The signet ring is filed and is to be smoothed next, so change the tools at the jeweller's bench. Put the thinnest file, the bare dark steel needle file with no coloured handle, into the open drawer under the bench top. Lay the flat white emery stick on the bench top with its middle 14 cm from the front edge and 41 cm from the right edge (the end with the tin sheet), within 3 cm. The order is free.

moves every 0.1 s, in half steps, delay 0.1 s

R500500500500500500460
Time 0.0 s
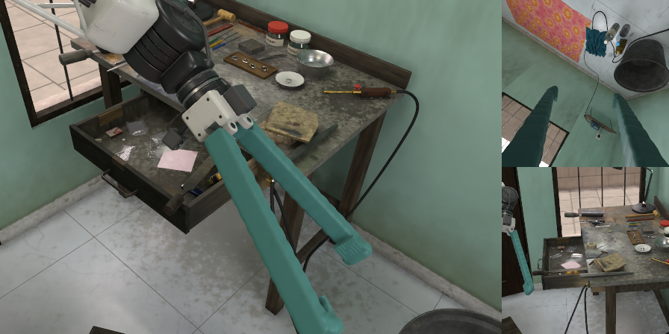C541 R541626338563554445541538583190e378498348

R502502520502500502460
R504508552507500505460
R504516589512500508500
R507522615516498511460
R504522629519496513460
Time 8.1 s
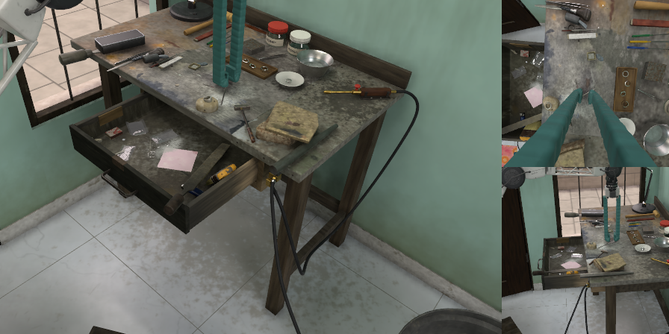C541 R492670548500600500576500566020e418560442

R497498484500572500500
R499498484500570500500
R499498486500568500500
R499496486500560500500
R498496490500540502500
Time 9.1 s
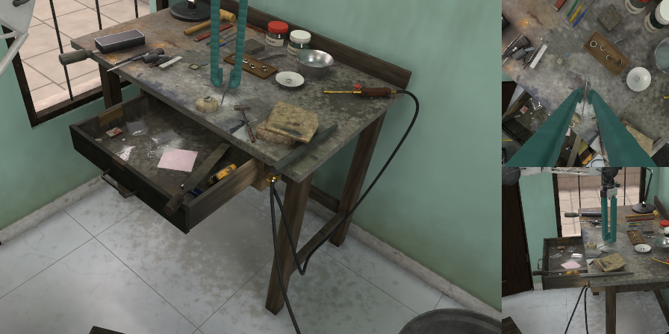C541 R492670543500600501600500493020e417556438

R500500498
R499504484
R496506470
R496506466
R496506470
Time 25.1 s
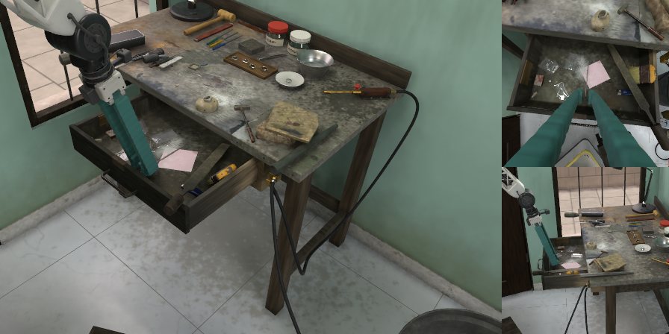C541 R442696479518596522577500436016e372504380

R502414524504498497500
R504414544505494495500
R507418568507492495500
R508420586509492494500
R509432600509492494500
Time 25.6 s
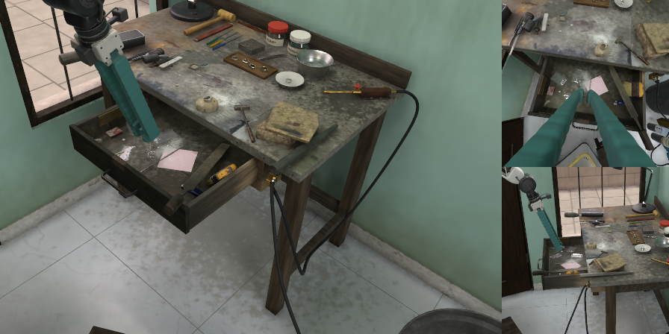C541 R444673492521594527580500440003e366501374

R512444608509492494500
R515460615509492496500
R516472619507494497500
R517484625
R516488629506496499500
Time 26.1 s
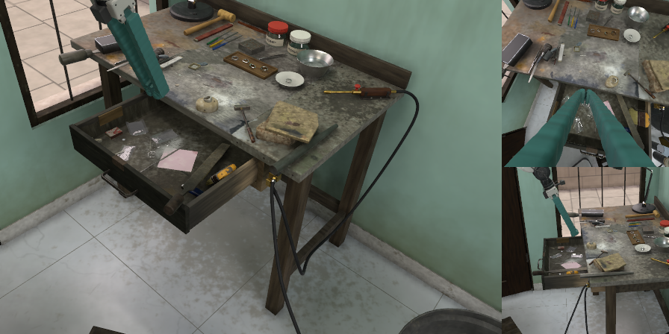C541 R447663523522592531583499444000e370507389

R518492631506496499500
R518492629507496497500
R518492629507496497500
R520490629508496499500
R518492631506496499500
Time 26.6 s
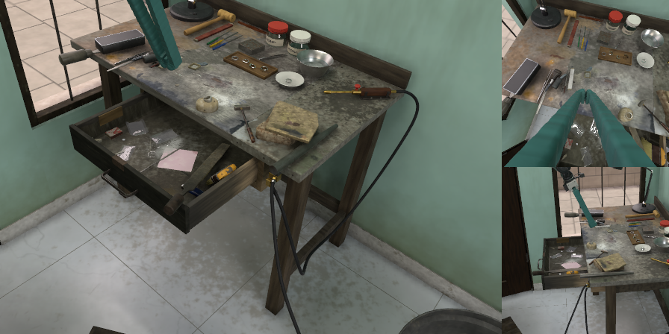C541 R452661558521592533585500447000e378520414

R518494629506496497500
R521498622507496497500
R525504609
R528516584
R528526560
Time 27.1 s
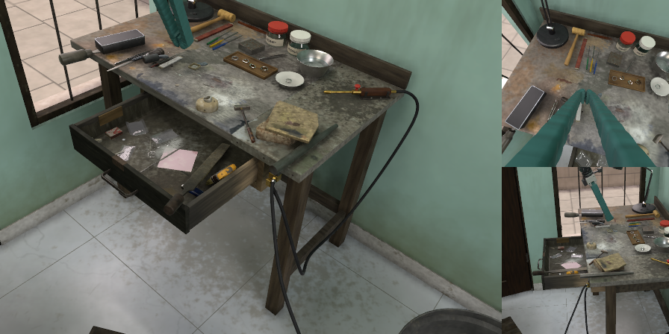C541 R457662588521592534586499448000e385538437

R518518533
R509508515
R503498504
hold
hold
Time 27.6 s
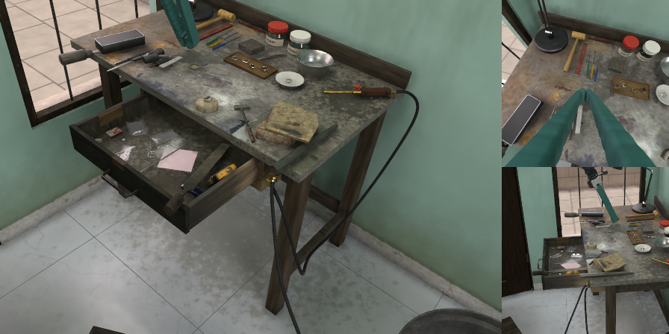C541 R459664593521591536586500449000e386541440

hold
hold
R500520498
R499540496
R499544496
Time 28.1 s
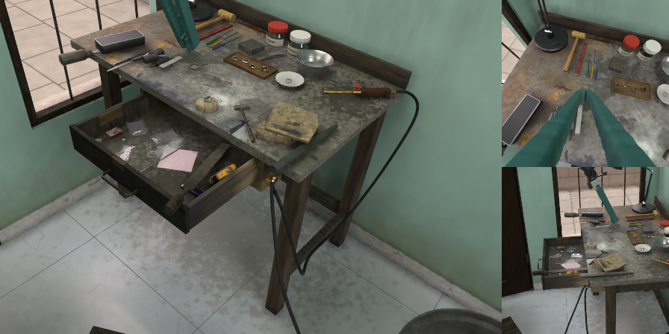C541 R459669592522591536586500449000e386541440

R499528494
R494514489
R491504485
R488500482
R488500480
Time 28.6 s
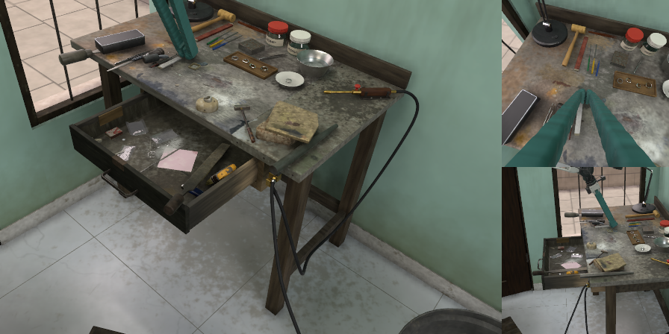C541 R458672590522590537586500449000e386539438

R488502480
R490504481
R494504489
hold
R503502506
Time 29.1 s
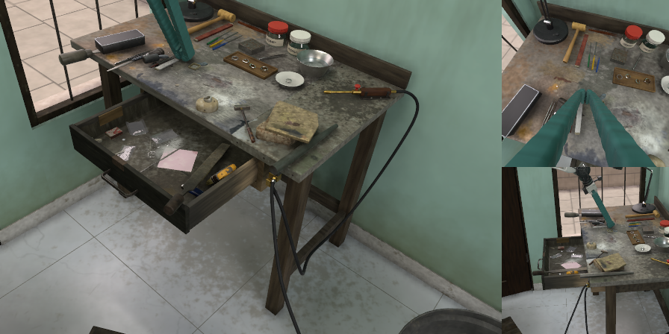C541 R456672587522590537586500449000e384537436

R508500513
hold
R503496504
hold
R500500500
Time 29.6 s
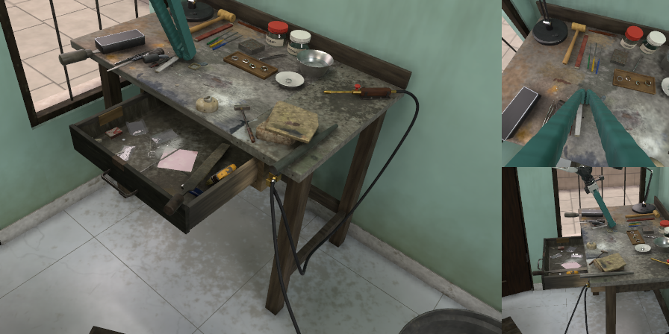C541 R457672588522591536586500449000e385538437

R500500498500498500500
R495500495
R492502489500496500500
R487500484
R488498478
R485500474
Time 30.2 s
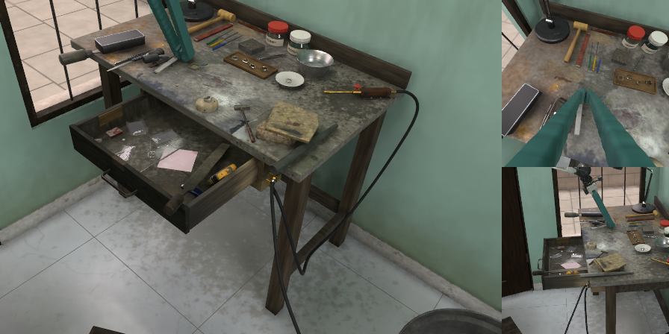C541 R455673586521591537587500451000e384536434

R485498474
R485498474
R485498474
R485500474
R487500476
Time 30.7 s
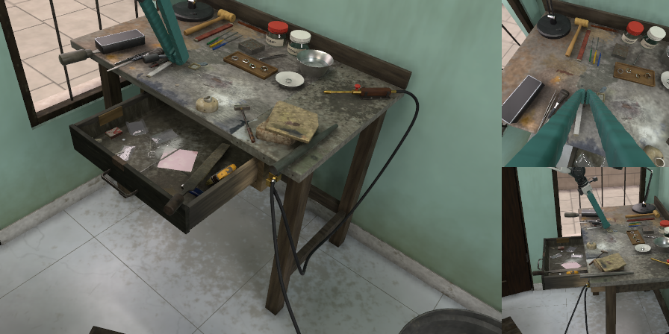C541 R451672579521590537587500451000e381531429

R493500485
R497496494
R500482502
R503466506
R503472504
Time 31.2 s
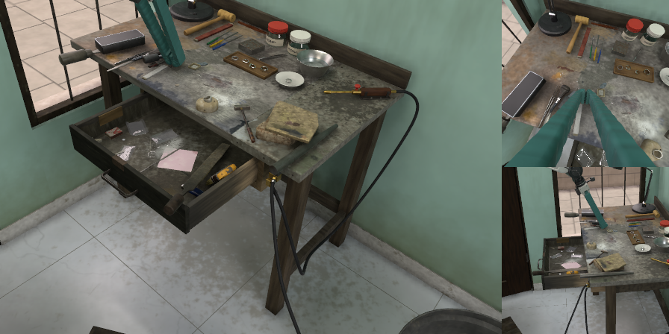C541 R450670577521591537587500451000e380529427

R502486502
hold
R500498500
hold
hold
R484500481491500506510
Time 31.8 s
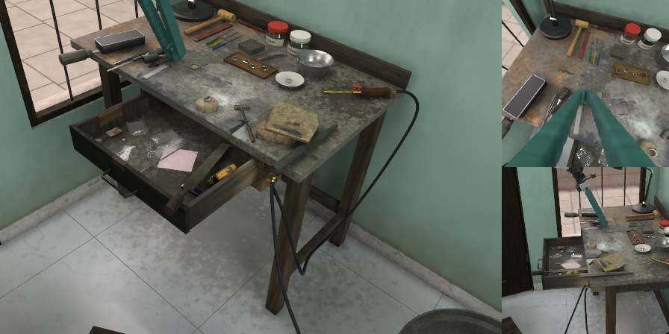C541 R450667577521591537587500451000e380529427

R470502461480502512508
R463502454474502515500
R463504452472502515500
R463502452473502517500
R463504454473502517500
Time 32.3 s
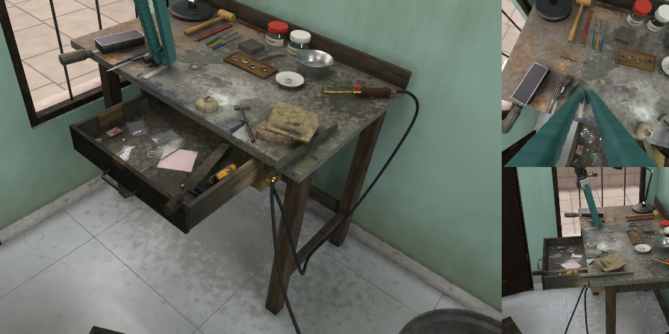C541 R441668566510598517586500449006e382534433

R463504456474502515500
R466506458476502515500
R478514468484500511500
R488524480489500506500
R494524491
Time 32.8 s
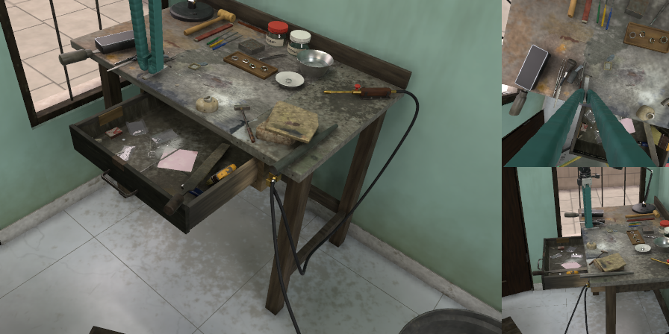C541 R434671557501600501586500448006e384540439

R498522498
R500510498
R499504494
R487502476
R473502456
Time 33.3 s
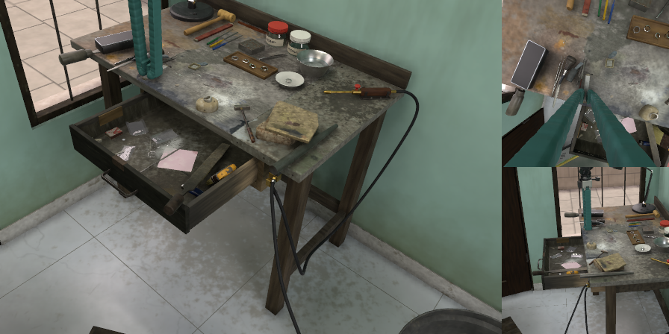C541 R433674555500600500586500448007e384540439

R465502445
R468502449500500500517
R482504467
R493502485
hold
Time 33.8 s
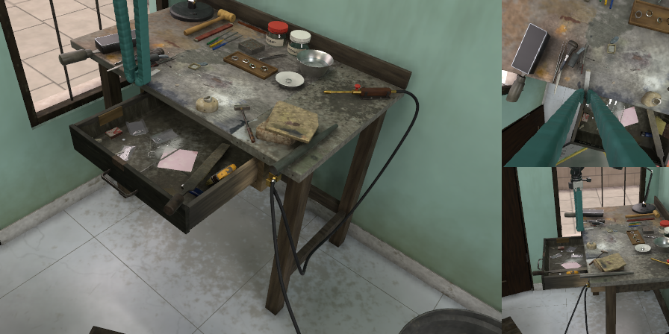C541 R427674545501600501586500448011e379531430

hold
hold
hold
R500494498
R497486494502500500500
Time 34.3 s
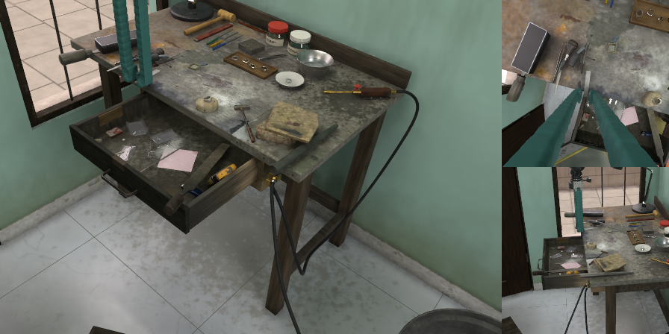C541 R427674545500600500586500448025e380531431

R497486493513500493500
R497490493526500485500
R494492491533500480500
R494494489534500477500
R494494489535500479500
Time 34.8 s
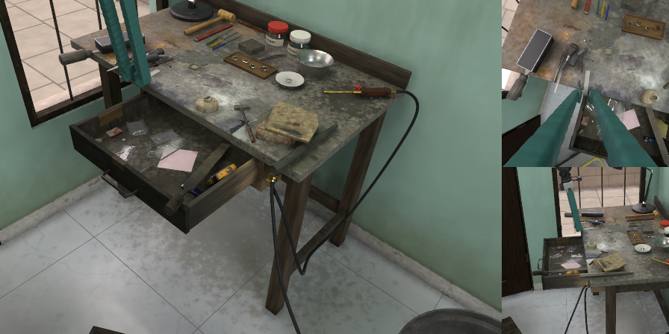C541 R426672543513597521586500448025e370517412

R494492491531500482500
R495494495520500488500
R495496497509500494500
hold
hold
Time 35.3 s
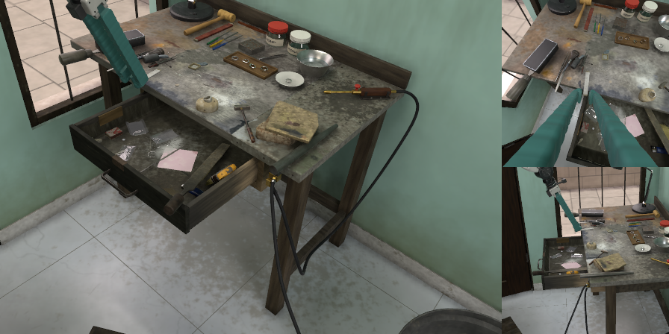C541 R425671541522591536586500448025e364510399

R500500500500500500500
hold
hold
R500510500
R502520500
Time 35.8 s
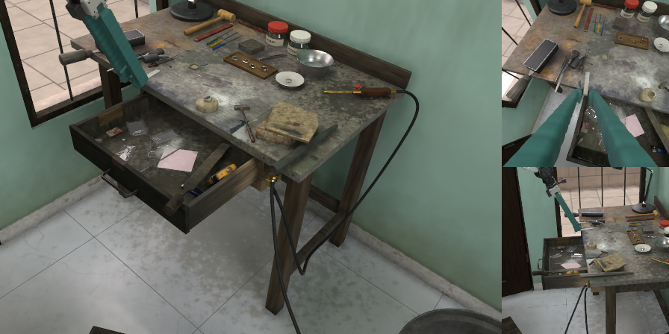C541 R425672541522591536585500448025e364510400

R502524500500498500500
R502520500
R500518500
R500516500
R500510500
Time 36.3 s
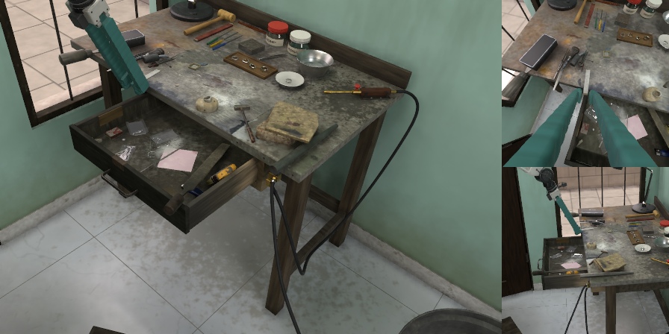C541 R425677541522591536586500449024e365511402

hold
R500504500500500500488
hold
hold
hold
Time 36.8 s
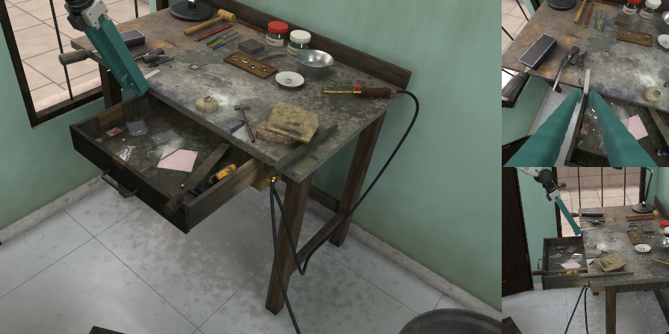C541 R425677542522590537586500449023e365511402

hold
hold
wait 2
R502498500
R502484500
R500466500
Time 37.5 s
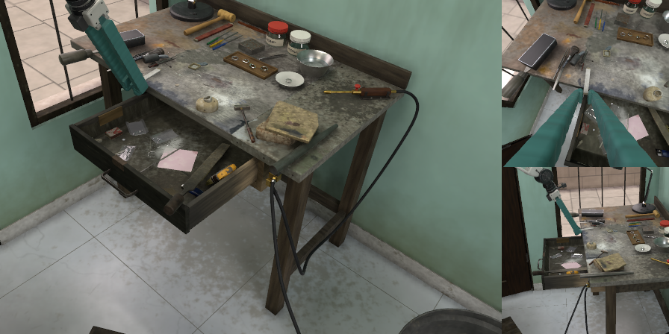C541 R425677542522591536586500449016e365511402

R500458500
R500462500
R500476500
R500486500
hold
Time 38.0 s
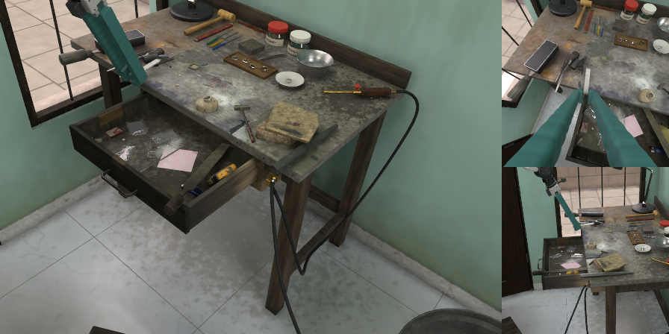C541 R425669542522590537586500449016e363509399

hold
hold
R540492497496512503500
R582484493495522505500
R600486491493526505500
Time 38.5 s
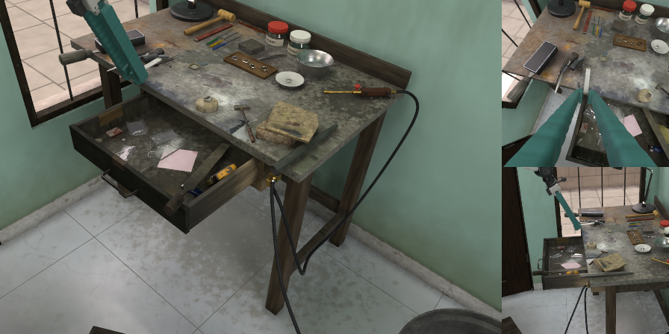C541 R431668541523591534583500444016e367511401

R596488490493528503500
R594494492493528503500
R590500491493526503500
R586510492493524505500
R582514493493524505500
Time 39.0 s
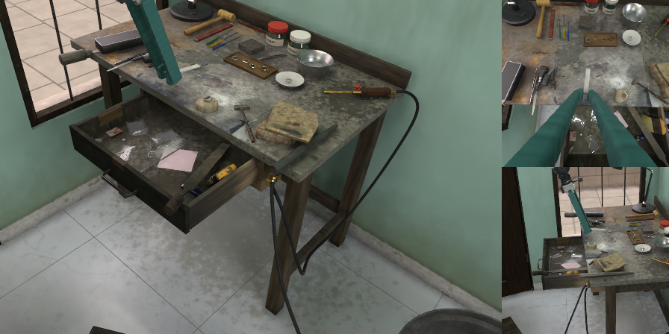C541 R456666539522595522567501426016e380519411

R578516493493522505500
R570516493493520505500
R546518495494514503500
R524518498
R508514499500502498500
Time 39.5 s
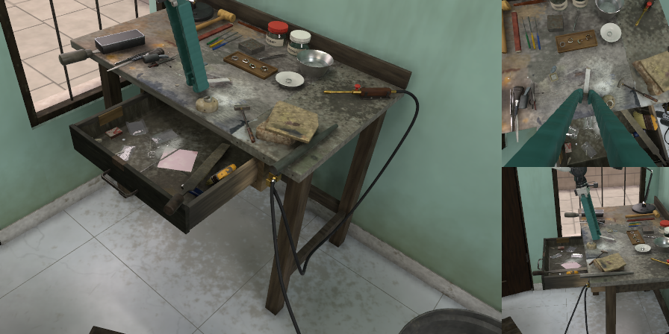C541 R473671538519597512554500416016e391528420

R502512500
R500510500
hold
hold
R500500500500500500511
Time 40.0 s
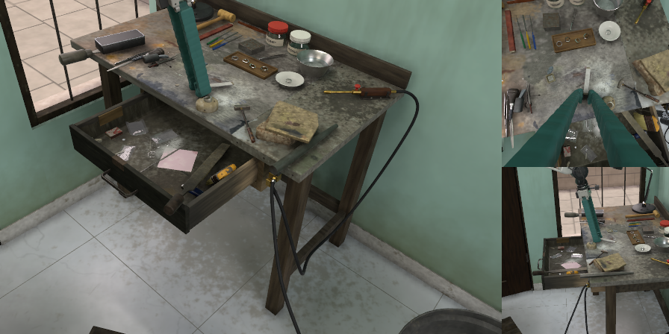C541 R473673538520597512554500416016e391528420

hold
hold
hold
hold
hold
R500494498
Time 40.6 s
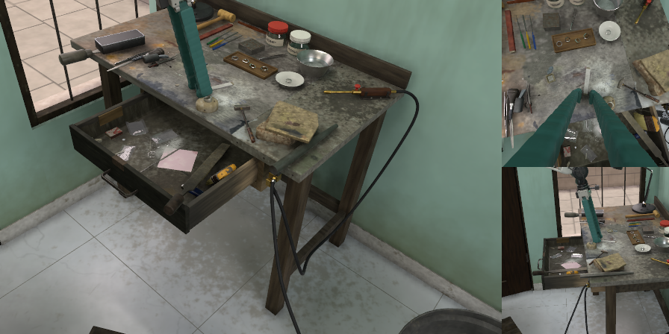C541 R473673538520597512554500416027e391528420

R493468495
R486438490502498498534
R475420484505494495500
R463418476507488493500
R451416468510484488500
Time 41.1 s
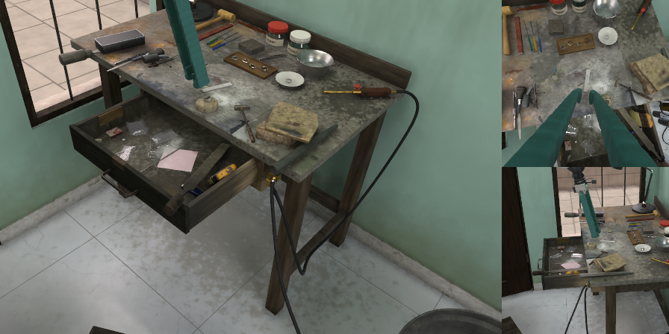C541 R469660536522596515556500417031e384520410

R444414464510482486500
R442416464510482486500
R449428469510482488500
R466450480507488493500
R482476491502494498500
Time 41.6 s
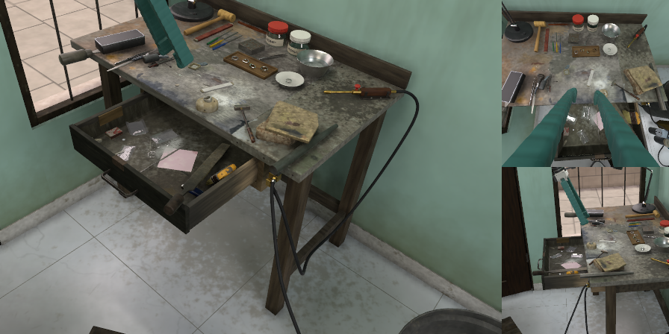C541 R456639527531591529569500428061e367505386

R496496499
hold
hold
hold
hold
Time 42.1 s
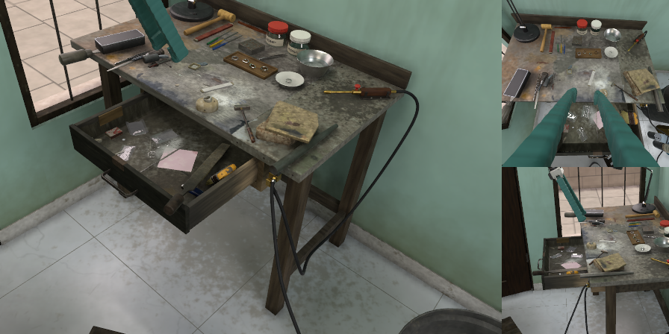C541 R455638526530591530570500429061e367504385

hold
hold
hold
hold
hold
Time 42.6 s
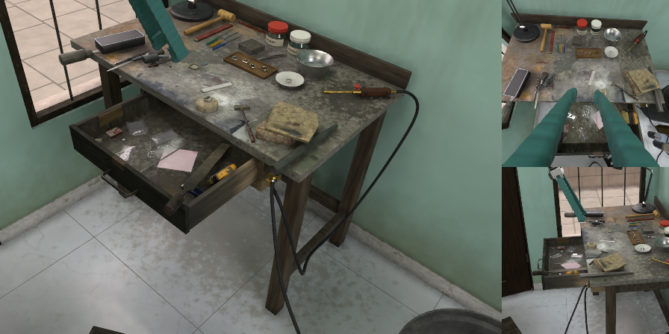C541 R455638526530591529570500429061e367505386

hold
hold
hold
hold
hold
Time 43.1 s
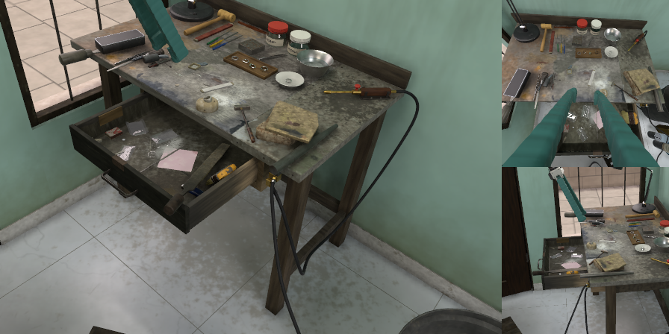C541 R455638526530591529570500429061e367505386

done
